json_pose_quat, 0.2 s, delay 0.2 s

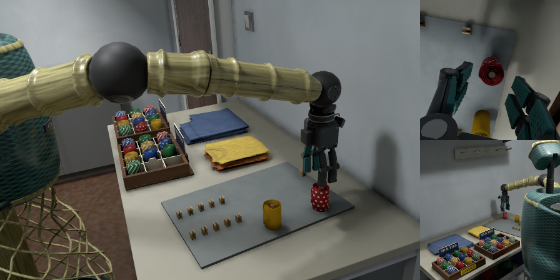R 991 -236 124, -1 0 -100, 27 -96 0, 62. Base. Camera 721 -1089 630, -1 91 -41, 100 -3 -9
{"arm": {"position": [0.991, -0.236, 0.124], "rotation": [0.002, -0.991, -0.135, 0.003], "gripper": 0.062}, "base": [0.000, 0.000, 0.000]}

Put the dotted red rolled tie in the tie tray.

{"arm": {"position": [0.994, -0.236, 0.117], "rotation": [-0.003, -0.991, -0.135, 0.001]}}
